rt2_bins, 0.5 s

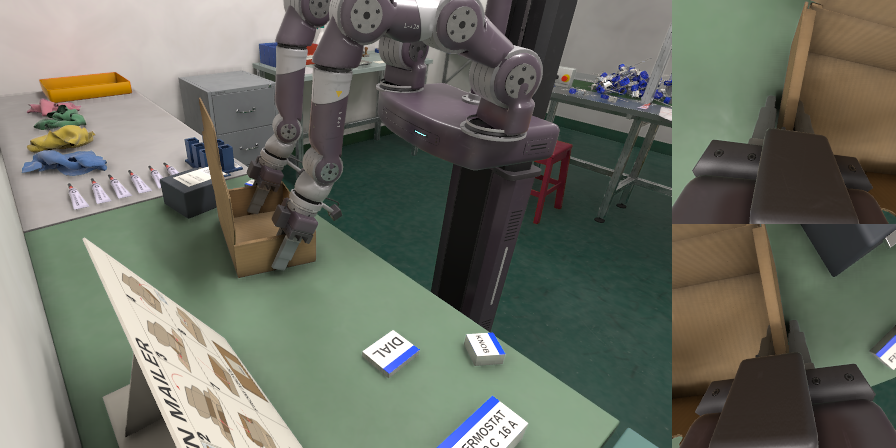R 498 -128 23, 43 -4 -90, 0 -100 4, 17. L 502 125 25, 45 0 -89, 0 -100 0, 24. Base. Camera 678 839 545, -34 -79 -51, -92 38 2

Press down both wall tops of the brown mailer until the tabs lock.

0 129 129 132 132 128 128 204 128 130 126 139 128 129 191 128 128 128
